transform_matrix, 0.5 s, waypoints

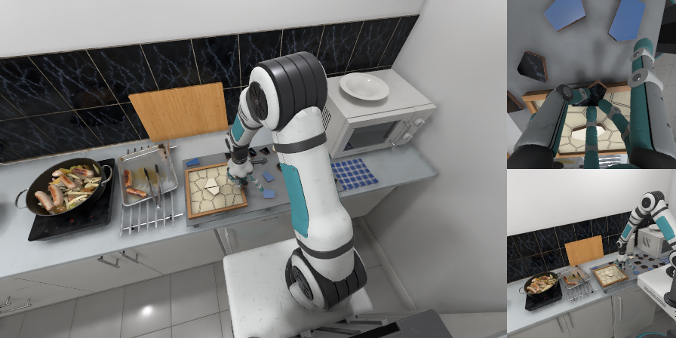R 513 99 122, 0 0 -100, -49 87 0, 21, tips 0 -17 147, 96 -31 143, 12 16 147, -11 15 147, -94 -31 143. Base. Camera 13 169 898, 57 -14 -81, -24 -97 0
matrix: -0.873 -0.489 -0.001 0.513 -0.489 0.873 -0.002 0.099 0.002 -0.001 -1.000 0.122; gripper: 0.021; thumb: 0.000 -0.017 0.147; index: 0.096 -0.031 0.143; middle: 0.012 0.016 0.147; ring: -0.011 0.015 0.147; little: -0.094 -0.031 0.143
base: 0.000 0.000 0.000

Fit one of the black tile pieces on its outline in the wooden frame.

matrix: -0.814 -0.581 0.002 0.501 -0.581 0.814 0.004 0.229 -0.004 0.002 -1.000 0.121; gripper: 0.007; thumb: 0.000 -0.009 0.143; index: 0.100 -0.032 0.140; middle: 0.007 0.009 0.143; ring: -0.006 0.008 0.144; little: -0.092 -0.029 0.144
